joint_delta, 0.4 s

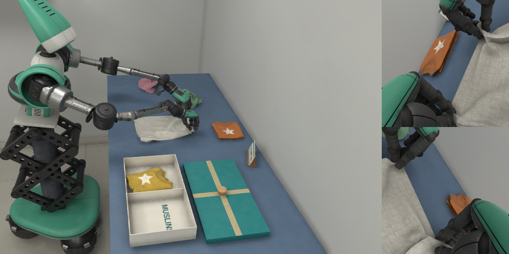R joints 78 26 -68 54 69 -38 -12, 755 -145 41, 26 0 -97, 81 55 22, 0, tips 15 37 124, 22 50 126, 4 50 127, -12 47 122, -28 49 110. L joints 81 10 -71 42 67 -38 -14, 753 25 38, 25 0 -97, -74 65 -19, 0, tips 14 -45 123, 22 -54 127, 4 -43 123, -13 -47 122, -28 -49 110. Torso joints 207. Base. Camera 384 -1653 990, 20 83 -52, 98 -20 7

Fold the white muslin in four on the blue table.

R491461512426521551434500t506541477i495475487m501485491r500500500l500500500 L493455516408522555424500t507463477i496527486m502507496l500499500 B500500500
